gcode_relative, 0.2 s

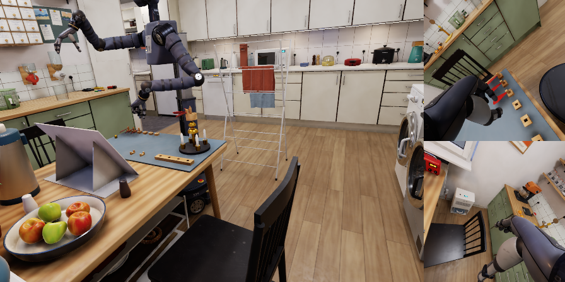R 608 -59 1314, 0 0 -100, 100 1 0, 96, tips 15 -12 123, 21 106 124, 4 106 125, -13 107 122, -28 104 102. L 303 213 885, 0 0 -100, -49 87 0, 7, tips 15 -31 124, 15 -62 125, 7 -44 74, -10 -40 66, -21 -39 60. Base. Camera 681 1790 1270, -46 -82 -35, -86 51 -7

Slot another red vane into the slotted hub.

T2 G91 G1 X8.8 Y-32.0 Z-19.6 A0.2 B0.2 C0.8 S6.6
